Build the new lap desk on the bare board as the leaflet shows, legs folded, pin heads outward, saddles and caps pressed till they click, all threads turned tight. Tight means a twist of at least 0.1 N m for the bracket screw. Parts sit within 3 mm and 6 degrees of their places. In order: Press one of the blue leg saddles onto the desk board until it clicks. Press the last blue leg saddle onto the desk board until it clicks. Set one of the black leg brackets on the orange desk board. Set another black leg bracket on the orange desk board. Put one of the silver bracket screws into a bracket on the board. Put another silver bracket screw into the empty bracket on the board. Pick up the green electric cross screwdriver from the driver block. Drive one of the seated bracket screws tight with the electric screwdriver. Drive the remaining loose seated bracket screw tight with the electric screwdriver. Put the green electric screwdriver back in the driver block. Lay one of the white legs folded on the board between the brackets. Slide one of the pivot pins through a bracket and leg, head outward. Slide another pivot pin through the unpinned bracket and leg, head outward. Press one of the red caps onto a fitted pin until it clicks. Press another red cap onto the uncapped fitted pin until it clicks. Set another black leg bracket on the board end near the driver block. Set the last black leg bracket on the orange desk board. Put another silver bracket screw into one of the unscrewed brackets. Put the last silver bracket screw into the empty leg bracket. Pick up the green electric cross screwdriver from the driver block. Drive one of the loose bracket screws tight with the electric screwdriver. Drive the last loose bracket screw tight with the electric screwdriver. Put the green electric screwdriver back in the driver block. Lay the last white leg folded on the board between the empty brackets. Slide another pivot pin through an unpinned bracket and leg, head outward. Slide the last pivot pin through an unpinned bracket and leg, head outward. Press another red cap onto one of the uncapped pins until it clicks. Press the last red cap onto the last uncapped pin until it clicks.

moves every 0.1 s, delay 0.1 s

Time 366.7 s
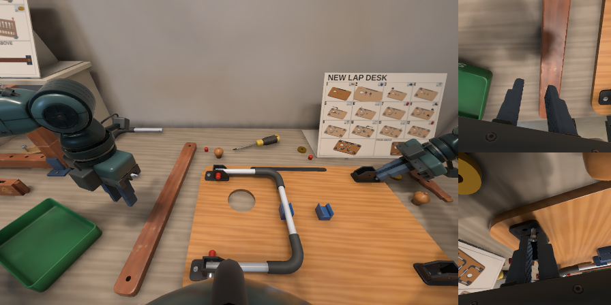C540 R618606347437577510485501401009e626556272 L445585309500600500595500468028e378528272 E500540

R500507500
R500509500
hold
hold
R500504500
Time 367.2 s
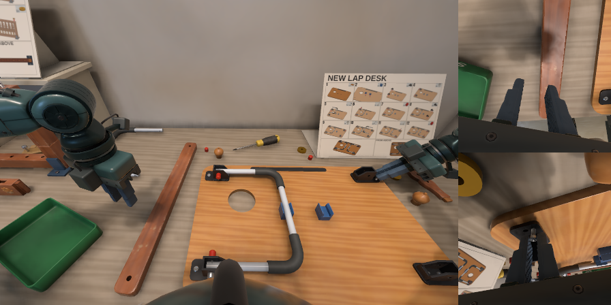C540 R619607347436576511485502401009e626556273 L445586309500600500595500468028e379528273 E500540

R500500500
R500498501
R500498502
R500500501
R500502500
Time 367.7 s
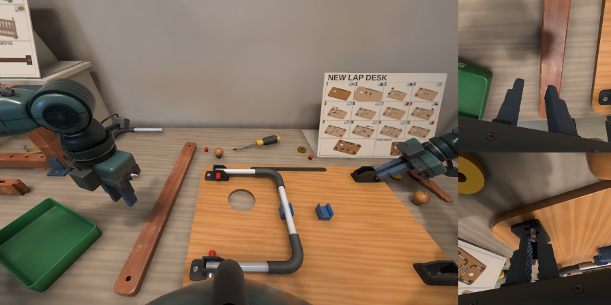C540 R618606347437577510485501401009e625556272 L445585309500600500595500468028e379528272 E500540

R500503500
R500504500
R500506500
R500508500e500498501
Re500499501
